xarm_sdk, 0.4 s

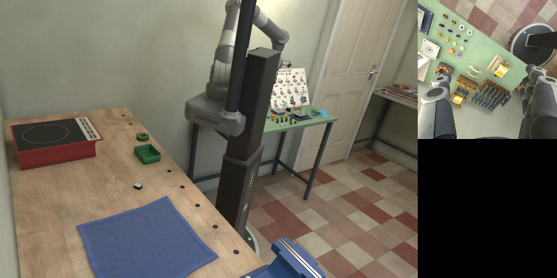R 12 -606 1086, 0 0 -100, 0 100 0, 152, tips 0 -92 176, 30 90 178, 0 90 178, -30 90 178. Base. Camera -485 1241 1615, 38 -81 -46, -87 -47 12
arm.set_servo_cartesian([12.4, -606.4, 1085.7, 180.0, 0.0, -180.0])
arm.set_gripper_position(850)
arm.move_thumb(0.0, -92.3, 176.0)
arm.move_index(30.3, 90.1, 178.2)
arm.move_middle(0.0, 90.1, 178.2)
arm.move_ring(-30.3, 90.1, 178.2)
base.move(0.0, 0.0, 0.0)

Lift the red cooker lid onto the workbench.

base.move(0.0, 0.0, 3.0)
